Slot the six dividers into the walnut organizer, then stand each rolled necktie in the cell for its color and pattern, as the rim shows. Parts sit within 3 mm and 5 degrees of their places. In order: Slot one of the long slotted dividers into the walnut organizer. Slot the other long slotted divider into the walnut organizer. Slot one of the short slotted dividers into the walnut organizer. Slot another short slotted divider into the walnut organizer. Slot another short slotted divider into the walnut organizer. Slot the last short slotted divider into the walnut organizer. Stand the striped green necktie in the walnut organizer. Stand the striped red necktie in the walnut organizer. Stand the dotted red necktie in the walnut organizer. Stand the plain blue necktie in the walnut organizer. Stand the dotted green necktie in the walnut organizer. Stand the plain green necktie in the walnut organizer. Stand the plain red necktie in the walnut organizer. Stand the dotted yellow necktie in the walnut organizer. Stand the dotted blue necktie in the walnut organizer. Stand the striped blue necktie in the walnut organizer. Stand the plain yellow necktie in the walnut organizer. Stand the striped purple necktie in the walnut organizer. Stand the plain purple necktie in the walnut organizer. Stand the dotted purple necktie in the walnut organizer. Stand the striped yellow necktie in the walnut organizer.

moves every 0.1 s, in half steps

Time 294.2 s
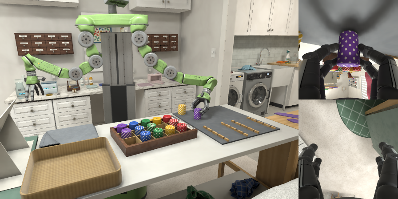C515 R289588598500600500502500400126t518426647i518574647m482574647r482426647e357553616 L579618585455575452573500432037t519527646i518474646m482474646r482527646e533553618

L503510497
hold
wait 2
Lt500494499i500509498m500509498r500491498
Lt501500500i500501500m500501500r500499500
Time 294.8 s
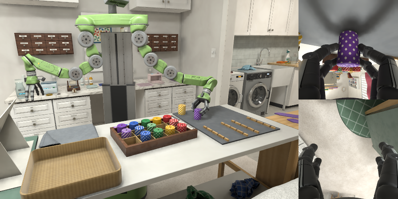C515 R289588598500600500502500400126t518426647i518574647m482574647r482426647e357553616 L579618585455575452573500432038t519527646i518473646m482473646r482527646e533553618

Lt500501500i500499500m500499500r500501500
Lt500501500i500499500m500499500r500501500
Lt500502500i500499500m500499500r500501500
Lt500502500i500498500m500498500r500502500
Lt500509500i500491500m500491500r500509500
Lt500510500i500488500m500488500r500511500
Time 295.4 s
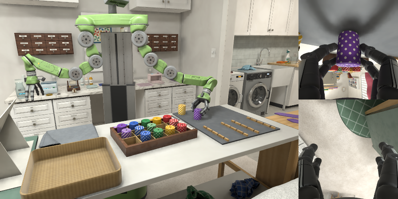C515 R289588598500600500502500400126t518426647i518574647m482574647r482426647e357553616 L579618585455575452573500432048t519532646i518468647m482468647r482532647e533553618

Lt500507500i500492500m500492500r500508500
Li500497500m500497500r500503500
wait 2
L503502497
L507496502
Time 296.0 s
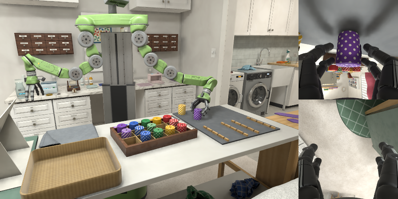C515 R289588598500600500502500400126t518426647i518574647m482574647r482426647e357553616 L579618585455575452573500432063t519539646i518461647m482461647r482540647e533553618

L512482508
L519470516
L524460522
L526454525498500501500
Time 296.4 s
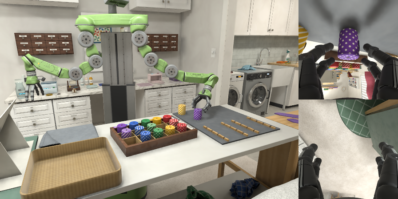C515 R289588598500600500502500400126t518426647i518574647m482574647r482426647e357553616 L583611589455575452573500432063t519539646i518461647m482461647r482540647e535551619

L521460516503502497500
L508474501509506492500
L495486488515510487500
L490494482520514480500
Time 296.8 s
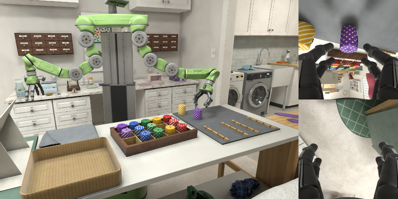C515 R289588599500600500502500400126t518426647i518574647m482574647r482426647e357553616 L585604591458580458571500429063t519539646i518461647m482461647r482540647e535548619

L489498481522518476500
L487500482522518476500
L489500483522518476500
L489502483522518473500
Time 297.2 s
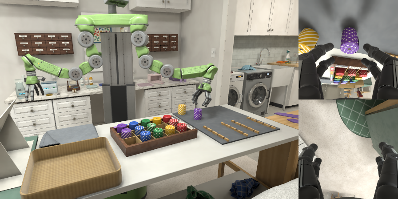C515 R289588598500600500502500400126t518426647i518574647m482574647r482426647e357553616 L582603588469592476561500421063t519539646i518461647m482461647r482540647e526551613

L490504482521516472500
L487506482519516473500
L487506482518518472500
L489508483516516473500
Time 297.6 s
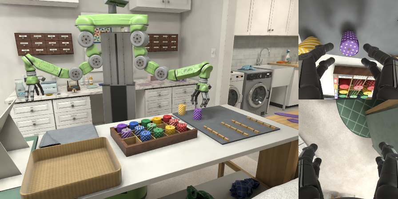C515 R289588598500600500502500400126t518426647i518574647m482574647r482426647e357553616 L580604586485598491552500415063t519539646i518461647m482461647r482540647e516555610

L491510487513512478500
L494514490508508485500
L496514493505506490500
hold
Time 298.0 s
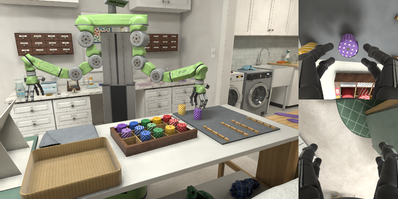C515 R289588598500600500502500400126t518426647i518574647m482574647r482426647e357553616 L578605584500600500545500411063t519539646i518461647m482461647r482540647e510558609

hold
hold
hold
hold
L502526499t500495500i500505500m500505500r500495500
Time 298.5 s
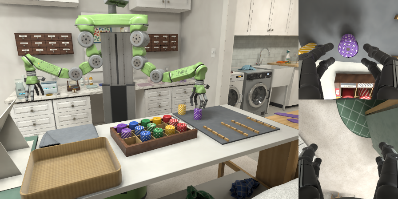C515 R289588598500600500502500400126t518426647i518574647m482574647r482426647e357553616 L578606584500600500544500410063t519539646i518461647m482461647r482540647e509558609

L502544499
L500546497t500495500i500505500m500505500r500495500
L502534496i500505500m500505500r500495500
L500522497t500492499i500511498m500511498r500489498
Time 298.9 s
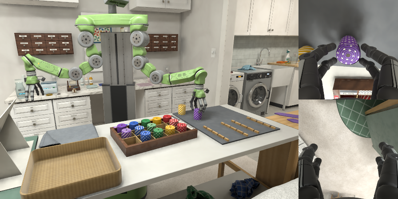C515 R289588598500600500502500400126t518426647i518574647m482574647r482426647e357553616 L578613584500600500544500410051t519534646i518467647m482467647r482533647e509561610

Lt500499500i500501500m500501500r500499500
Lt500501500i500497500
Lm500495501
Lt500497500i500503500m500503500r500497500
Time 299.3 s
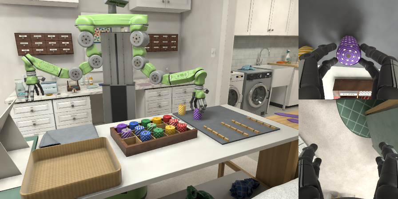C515 R289588598500600500502500400126t518426647i518574647m482574647r482426647e357553616 L578614584500600500544500410050t519533646i518467646m482468647r482532647e508561610

L503504497m500505500r500495500
Lt500496500r500495500
Lt500496500i500505500m500505500r500495500
Lt499500500m500505500r500495500
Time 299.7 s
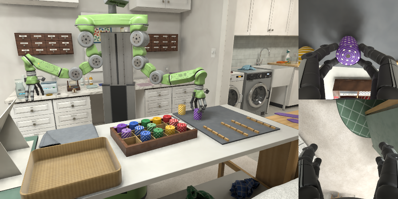C515 R289588598500600500502500400126t518426647i518574647m482574647r482426647e357553616 L578614584500600500544500410041t519529646i518472647m482472647r482528647e509561610

Lt500499499i500503499m500503499r500497499
Lt500495499i500508498m500508498r500492498
Lt500490498i500512497m500513496r500486496
L500500497t500490498i500513497m500513496r500485496
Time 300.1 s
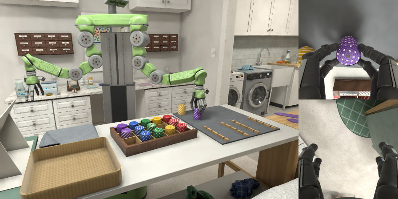C515 R289588598500600500502500400126t518426647i518574647m482574647r482426647e357553616 L578614584500600500544500410038t519527646i518473646m482474646r482526646e509561610

L500478497
L502450496m500513497
L497422490
L484410482m500512497
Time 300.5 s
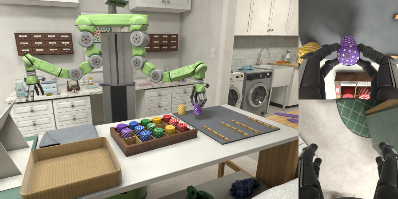C515 R289588598500600500502500400126t518426647i518574647m482574647r482426647e357553616 L577601584501600500545499410036t519526646i518474646m482475646r482525646e509558609

L459428458
L436458437
L421484423e454480505
L417498418
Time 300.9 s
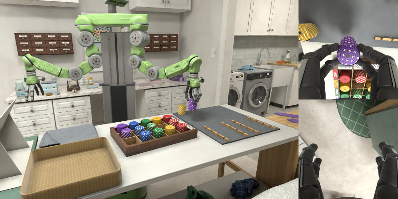C515 R289588598500600500502500400126t518426647i518574647m482574647r482426647e357553616 L566592573501600500544500410036t519526646i518475646m482475646r482525646e504554607

L418506420
L420508421
L418506420
L418506420
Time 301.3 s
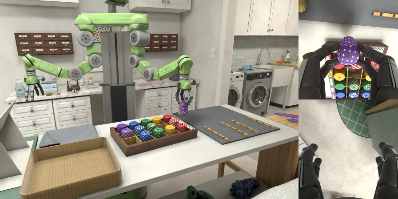C515 R289588598500600500502500400126t518426647i518574647m482574647r482426647e357553616 L546592555501600500544500410036t519526646i518475646m482475646r482525646e497554603

L418508420
L418506420
L418506420
L418508420
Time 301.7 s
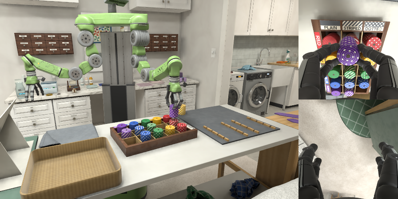C515 R289588598500600500502500400126t518426647i518574647m482574647r482426647e357553616 L530592540501600500544500410036t519526646i518475646m482475646r482525646e493555597

L420508418
L419508417
L419508417
L418508420
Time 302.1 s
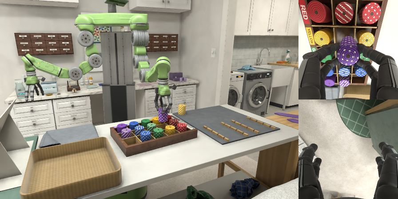C515 R289588598500600500502500400126t518426647i518574647m482574647r482426647e357553616 L512592524501600501545500410036t519526646i518475646m482475646r482525646e489555587

L420508418
L419510417
L417510415
L417510415
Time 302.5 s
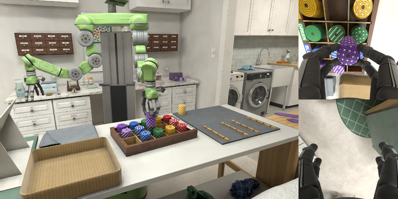C515 R289589598500600500502500400126t518426647i518574647m482574647r482426647e357553616 L492592506500600501545500410036t519526646i518475646m482475646r482525646e484552575

L419510414
L419510414
L423514416
L431520422
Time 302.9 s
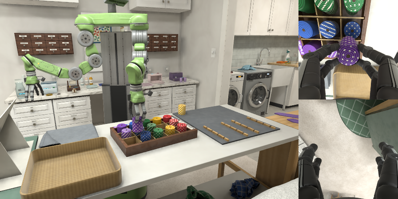C515 R289589598500600500502500400126t518426647i518574647m482574647r482426647e357553616 L474593490500600501545501411036t519526646i518475646m482475646r482525646e477545561

L452528441
L475530461
L493524477
hold
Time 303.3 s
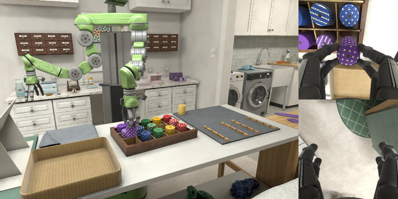C515 R289589598500600500502500400126t518426647i518574647m482574647r482426647e357553616 L469596485500600500545500411036t519526646i518475646m482475646r482525646e474540556

L504510486
hold
L501514486
L501536486500502500500
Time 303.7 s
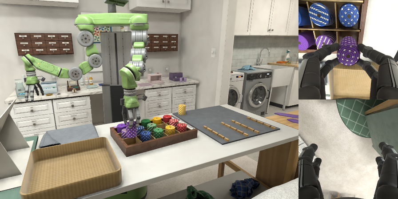C515 R289589598500600500502500400126t518426647i518574647m482574647r482426647e357553616 L469597485500600500545500410036t519526646i518475646m482475646r482525646e474540556

L501562486
L501580486
L500584484
L500570484
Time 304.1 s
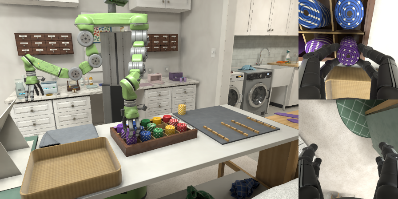C515 R289589598500600500502500400126t518426647i518574647m482574647r482426647e357553616 L469611485500600500544500410036t519526646i518475646m482475646r482525646e474541556

L501548483
L501528483
hold
hold
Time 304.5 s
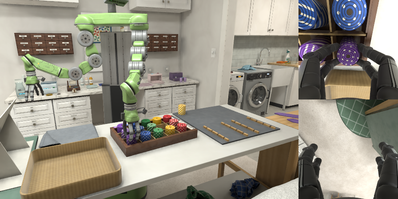C515 R289589599500600500502500400126t518426647i518574647m482574647r482426647e357553616 L469614485500600499544500410036t519526646i518475646m482475646r482525646e473540555

L501514483500500500500
hold
Lt500494499i500509498m500509498r500491498
Lt500498499i500503499m500503499r500497499
Lt500501500i500499500m500499500r500501500
Lt500501500i500499500m500499500r500501500
Lt500502500i500498500m500498500r500501500
Lt500502500i500498500m500498500r500502500
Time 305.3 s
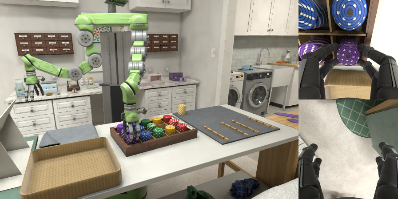C515 R289589598500600500502500400126t518426647i518574647m482574647r482426647e357553616 L469614485500600499544499410041t519529646i518472646m482473646r482527646e473541555

Lt500505500i500495500m500494500r500506500
Lt500505500i500494500m500493500r500507500
Lt500503500i500496500m500495500
Lr500502500
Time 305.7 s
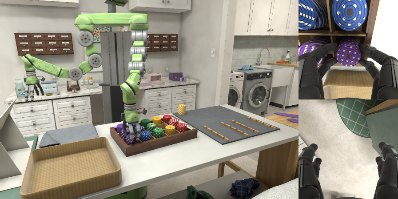C515 R289589598500600500502500400126t518426647i518574647m482574647r482426647e357553616 L469615485500600499544499410051t519533646i518467646m482467646r482534646e474541555

L501506483
L503484485
L507460489
L526448512
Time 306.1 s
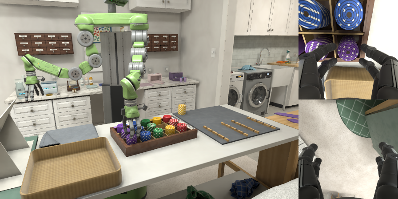C515 R289589598500600500502500400126t518426647i518574647m482574647r482426647e357553616 L469609485500600499544499410051t519533646i518467646m482467646r482534646e474542557

L551452541503500500500
L569474562
L579494572
L583508576
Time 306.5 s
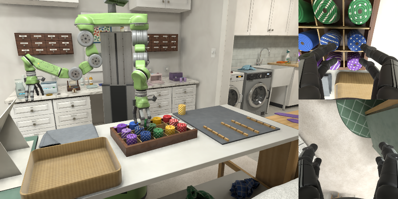C515 R289589599500600500502500400126t518426647i518574647m482574647r482426647e357553616 L482601498499600499544499410051t519533646i518467646m482466646r482534646e480553569

L583510576
L581510576
L581508576
L582508577
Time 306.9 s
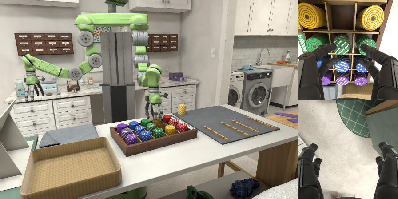C515 R289589598500600500502500400126t518426647i518574647m482574647r482426647e357553616 L501601518499600499544499410051t519533646i518467646m482466646r482534646e485560584

L583508579
L583508579
L583508579
L583510579
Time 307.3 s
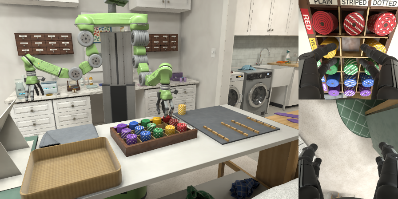C515 R289588599500600500502500400126t518426647i518574647m482574647r482426647e357553616 L517601535499600499544499410051t519533646i518467646m482466646r482534646e488562597

L582508577
L583508579
L583508579
L583508579
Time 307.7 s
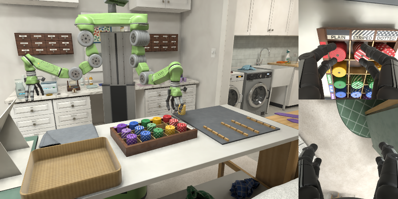C515 R289589598500600500502500400126t518426647i518574647m482574647r482426647e357553616 L534601553499600499544500410051t519533646i518467646m482466646r482534646e490562606

L583508579
L582508580
L580508579
L578506576
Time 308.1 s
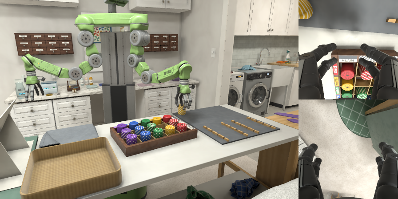C515 R289588598500600500502500400126t518426647i518574647m482574647r482426647e357553616 L551601570499600499544500410051t519533646i518467646m482466646r482534646e493561611

L573506570
L557504551
L537504531
L517506514
